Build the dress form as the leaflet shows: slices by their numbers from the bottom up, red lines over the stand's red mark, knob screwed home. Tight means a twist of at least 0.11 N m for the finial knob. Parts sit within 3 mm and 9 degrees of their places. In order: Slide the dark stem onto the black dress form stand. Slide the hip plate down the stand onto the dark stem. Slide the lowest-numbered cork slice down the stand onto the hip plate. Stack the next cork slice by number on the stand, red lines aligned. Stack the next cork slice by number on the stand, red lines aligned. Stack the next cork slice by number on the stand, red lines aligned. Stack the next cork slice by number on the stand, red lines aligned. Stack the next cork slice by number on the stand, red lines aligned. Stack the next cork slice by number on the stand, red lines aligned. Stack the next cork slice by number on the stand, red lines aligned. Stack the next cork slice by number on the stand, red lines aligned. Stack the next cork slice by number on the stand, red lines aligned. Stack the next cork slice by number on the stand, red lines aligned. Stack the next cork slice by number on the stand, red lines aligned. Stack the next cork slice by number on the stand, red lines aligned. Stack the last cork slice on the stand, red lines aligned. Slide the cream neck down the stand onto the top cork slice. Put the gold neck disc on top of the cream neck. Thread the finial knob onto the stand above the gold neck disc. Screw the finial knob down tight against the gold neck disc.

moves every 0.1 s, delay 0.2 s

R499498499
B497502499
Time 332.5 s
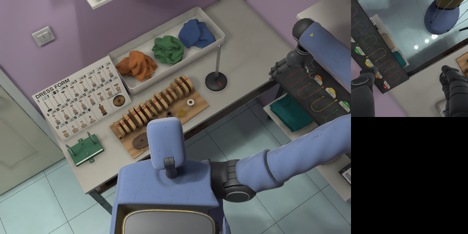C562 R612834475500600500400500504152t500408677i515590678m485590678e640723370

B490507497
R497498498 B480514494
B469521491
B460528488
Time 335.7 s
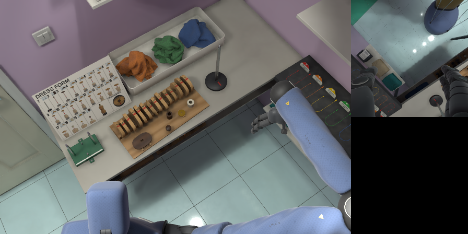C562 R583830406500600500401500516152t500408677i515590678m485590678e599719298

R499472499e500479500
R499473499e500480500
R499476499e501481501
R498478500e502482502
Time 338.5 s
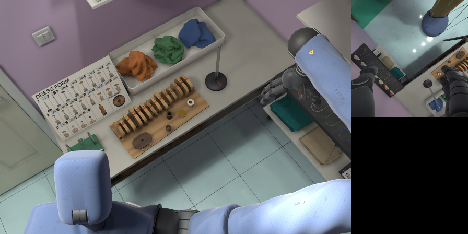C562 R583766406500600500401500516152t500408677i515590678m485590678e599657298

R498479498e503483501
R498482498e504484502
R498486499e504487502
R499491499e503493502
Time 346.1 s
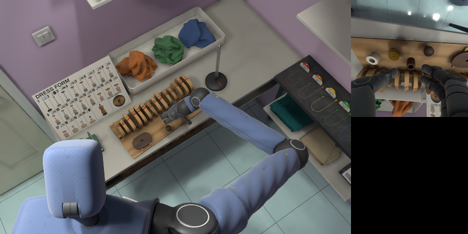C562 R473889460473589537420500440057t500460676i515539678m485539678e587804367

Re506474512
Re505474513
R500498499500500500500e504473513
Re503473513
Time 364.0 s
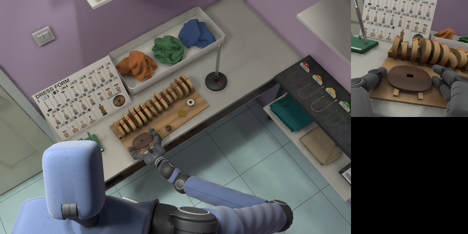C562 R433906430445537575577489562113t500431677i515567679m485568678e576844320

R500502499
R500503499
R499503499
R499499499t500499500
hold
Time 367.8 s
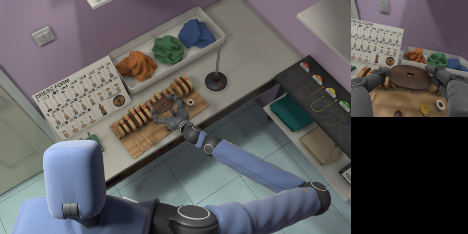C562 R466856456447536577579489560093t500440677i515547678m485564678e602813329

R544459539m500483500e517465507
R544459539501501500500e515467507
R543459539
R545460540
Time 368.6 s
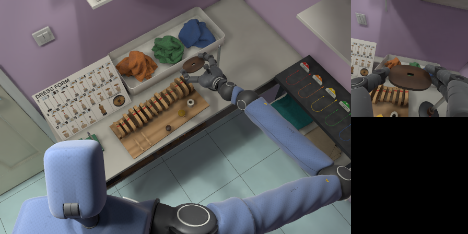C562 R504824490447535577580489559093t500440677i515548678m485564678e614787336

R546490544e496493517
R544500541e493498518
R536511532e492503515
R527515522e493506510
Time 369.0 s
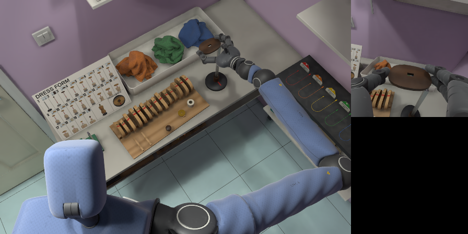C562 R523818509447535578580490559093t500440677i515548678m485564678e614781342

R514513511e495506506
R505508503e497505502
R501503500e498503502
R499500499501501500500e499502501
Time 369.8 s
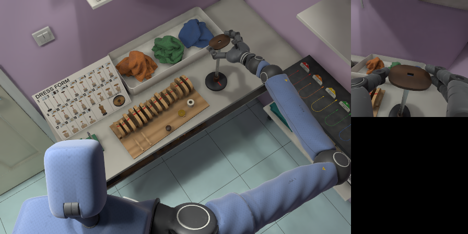C562 R533824518448534578581489558093t500440677i515548678m485564678e611782347

hold
hold
hold
R499497499
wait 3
R498499499
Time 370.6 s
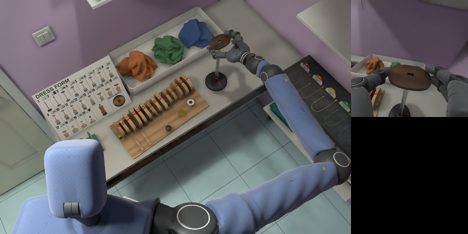C562 R533824518448535578581489558093t500440677i515548678m485564678e612782347

R498501498
R498503498
R499503498
R499504499
R499504499
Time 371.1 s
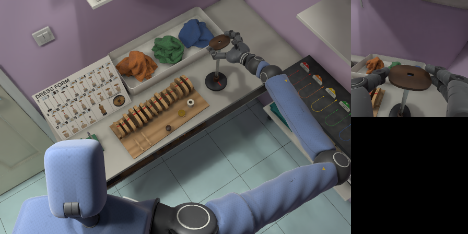C562 R533825518448535578581489558093t500440677i515548678m485564678e611783347

R498504499
R499504499
R499504499
R499504499
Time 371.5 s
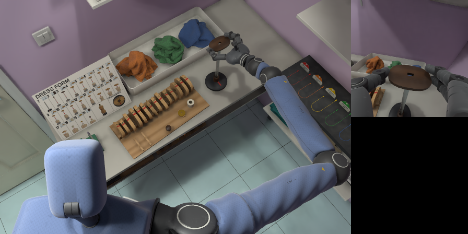C562 R533828518448535578581489558093t500440677i515548678m485564678e611784347

R498503499
R498503499
R499503499
R499504499
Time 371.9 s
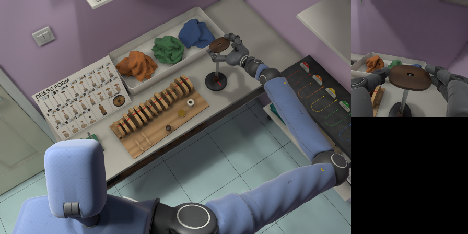C562 R533830518448535578581489558093t500440677i515548678m485564678e610785347

R498504499
R498504499
R498504499
R499498499
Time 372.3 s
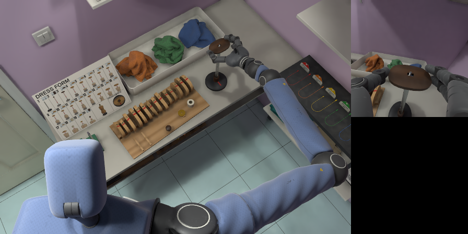C562 R533832518449535578581489558093t500440677i515548678m485564678e610786347

hold
hold
hold
hold
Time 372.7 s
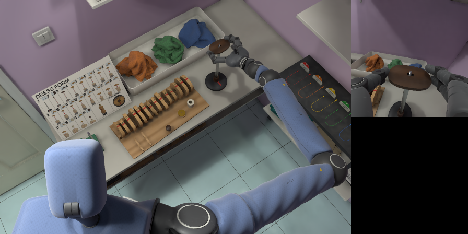C562 R533832518448535578581489558093t500440677i515548678m485563678e610786347

R498498499
hold
hold
hold
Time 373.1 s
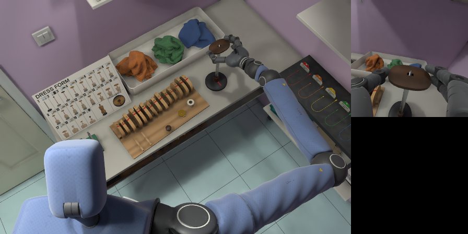C562 R533832518449535578581489558093t500440677i515548678m485563678e610786347

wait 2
R498498499501500500500
hold
R499497499501500500500
R499497499501500500500
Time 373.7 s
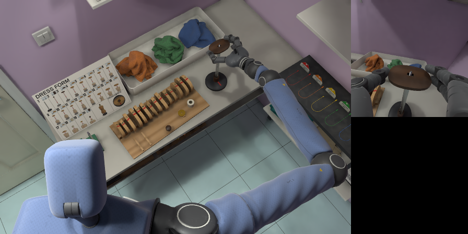C562 R533832518448534579581489558093t500440677i515548678m485563678e610786346

R498497499502499501500
hold
R499499499
R499501499
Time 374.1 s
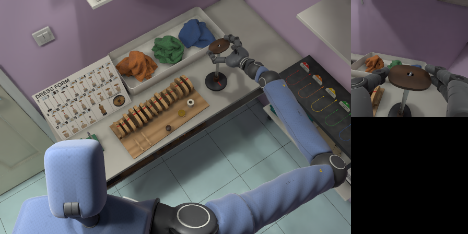C562 R533832518447532579581489558093t500440677i515548678m485563678e610787346

R499503499
R498503499
R498503499
R498502499
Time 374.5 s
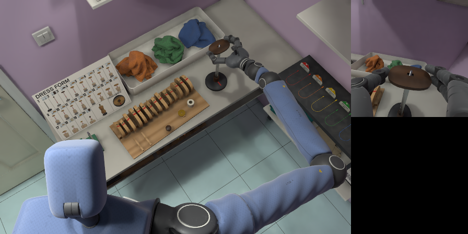C562 R533833518447532579581489558093t500440677i515548678m485563678e610788346

hold
hold
hold
R499506500
R499515500
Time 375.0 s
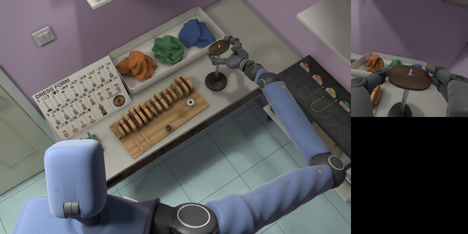C562 R533834518447532579581489558093t500440677i515548678m485563678e609788346

R498529499
R498539499e490517503
R499547499e488520505
R499549500e485523505
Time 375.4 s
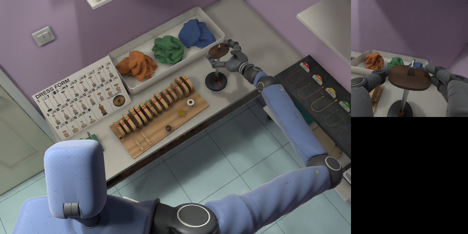C562 R533846518447532579580489558093t500440677i515548678m485563678e607793346

R498551499e484523505
R499549499e483523507
R499550499e481524508
R499549500e480524508
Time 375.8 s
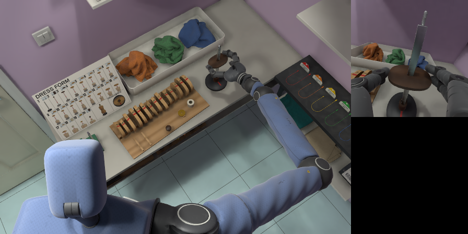C562 R533867518447532579580489559093t500440677i515548678m485563678e601802348

R499549499e479523509
R499546499e478523510
R499538499e480519509
R498528499e484515508
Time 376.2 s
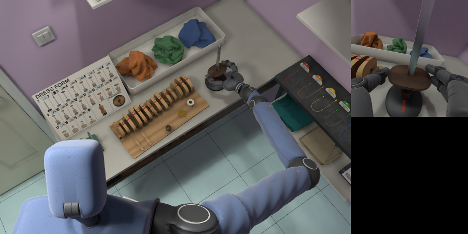C562 R533888518447532579580489559093t500440677i515548678m485563678e593811351

R499516499e489509506
R499508499
hold
hold
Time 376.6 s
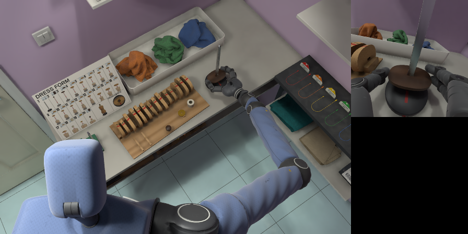C562 R533896518447531579580489558093t500440677i515548678m485563678e589815352

R500500499t500508500m500487501
R500501498t500503500m500496500
R501501496t500499500i500501500m500501500
R501501496t500498500i500503500m500502500
R501498496t500497500i500504500m500503500
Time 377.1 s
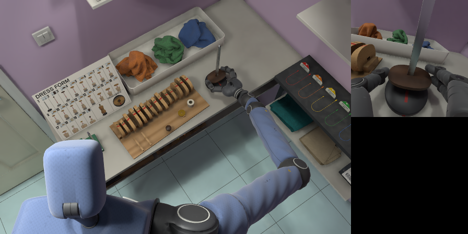C562 R533897518447532579581489558094t500439676i515548678m485564678e589815352

R501497496t500496500i500505500m500504500
R503496492t500489500i500520500m500511500
R505493488t500483500i500527500m500517500
R509488479500498497500t500485500i500520500m500513501
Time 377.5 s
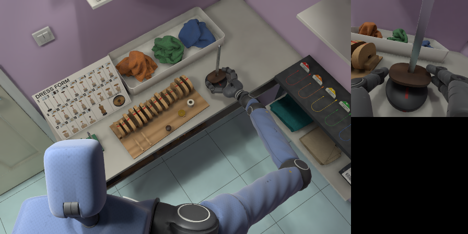C562 R534897517448532579581489558101t500436677i515551678m485567678e590815351

R510482470499495494500t500490500i500515499m500508500
R507475462497489489500t500494500m500501500e534461485
R500469458495483484500i500505500m500498500e536449491
R490467462494478479500t500499500e529448501
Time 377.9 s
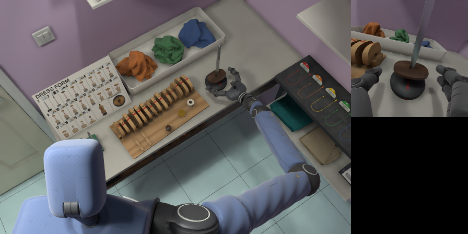C562 R538894509447534577579486560139t500418677i515577678m485584678e597811344

R481470467493476477500t500501500m500499500e519452513
R472472475493476477500e509454527
R467476483492476477500
R461479490492476476500
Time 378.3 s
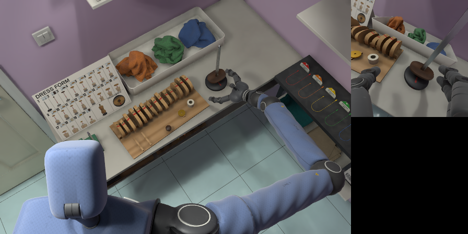C562 R534881491441557557550470581143t500416677i515582678m485582678e611786345

R456483500492476475500
R452485507491475475500e463465577
R453489514491476476500e452466582
R458492519493479477500e445469579
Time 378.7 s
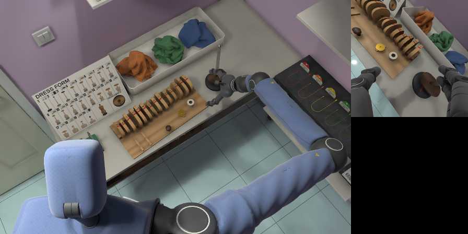C562 R518875488449579534510467594143t500416677i515582678m485582678e603772367

R461495520494481479500e440472573
R463497520494482480500
R466501520494483481500
R468504520495484482500
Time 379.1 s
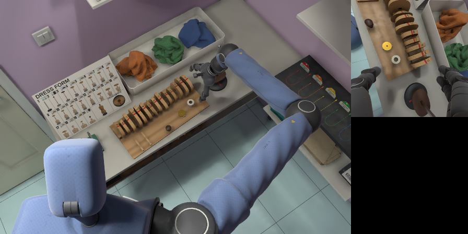C562 R504873493465592516478475594143t500416677i515582678m485582678e587763388

R469506519496485482500
R472509518496486483500
R475513516496487485500
R484511511498491490500
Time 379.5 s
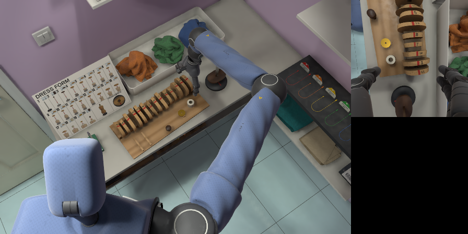C562 R491876501486599505452489587143t500416677i515582678m485582678e559757410

R492507505
hold
R499500499500500499500
hold
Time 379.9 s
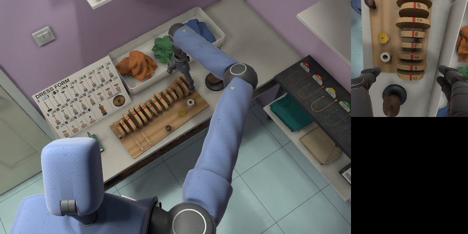C562 R485881505499600500441499580143t500416677i515582678m485582678e540756418

hold
hold
hold
hold
